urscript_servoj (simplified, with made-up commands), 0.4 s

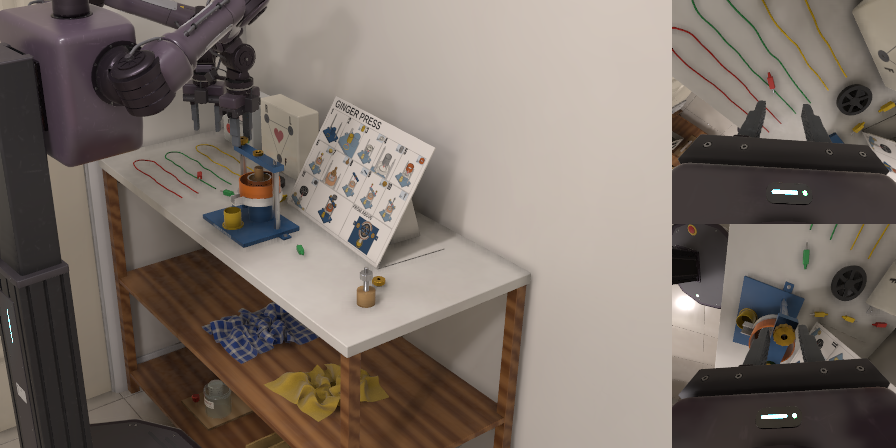R joints 114 -9 -126 78 -55 30 -111, 493 71 198, 0 0 -100, 94 35 0, 39. L joints 104 43 -124 81 -67 13 -13, 547 309 151, 0 0 -100, 64 -77 0, 48. Torso joints 816. Base. Camera -760 -1754 1040, 58 68 -44, 76 -65 0
right: servoj([1.9825, -0.1575, -2.1967, 1.3568, -0.9634, 0.5282, -1.9457])
right: rq_move(166)
left: servoj([1.8086, 0.7538, -2.1676, 1.4169, -1.1664, 0.2338, -0.2231])
left: rq_move(143)
set_torso([0.816])
set_base([0.000, 0.000, 0.0000])

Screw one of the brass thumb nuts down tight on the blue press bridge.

right: servoj([2.0036, -0.1671, -2.2259, 1.3660, -0.9232, 0.5500, -2.5192])
right: rq_move(255)
set_base([0.000, 0.000, 0.0001])
